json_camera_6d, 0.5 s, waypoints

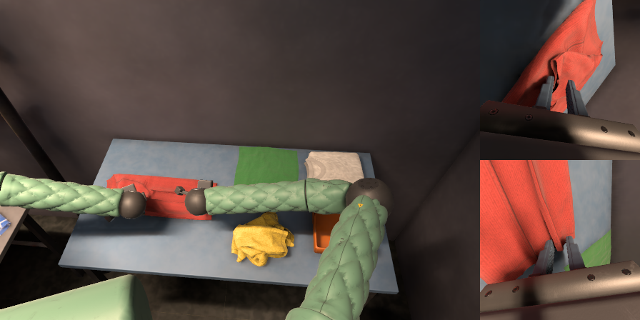R -116 123 1270, 7 -4 100, 6 -100 -4, 22. L -392 143 1252, -27 2 96, -34 -94 -7, 22. Base. Camera 1097, -1 -63 -77
{"right": {"position": [-0.116, 0.123, 1.270], "rotation": [-0.996, -0.062, 0.063, 0.059, -0.997, -0.041], "gripper": 0.022}, "left": {"position": [-0.392, 0.143, 1.252], "rotation": [-0.900, 0.349, -0.259, -0.342, -0.937, -0.074], "gripper": 0.022}, "base": [0.000, 0.000, 0.000]}

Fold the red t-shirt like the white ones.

{"right": {"position": [-0.114, 0.122, 1.236], "rotation": [-0.999, -0.006, 0.045, 0.012, -0.990, 0.138], "gripper": 0.033}, "left": {"position": [-0.361, 0.164, 1.203], "rotation": [-0.831, 0.487, -0.269, -0.520, -0.852, 0.065], "gripper": 0.032}, "base": [0.000, 0.000, 0.000]}
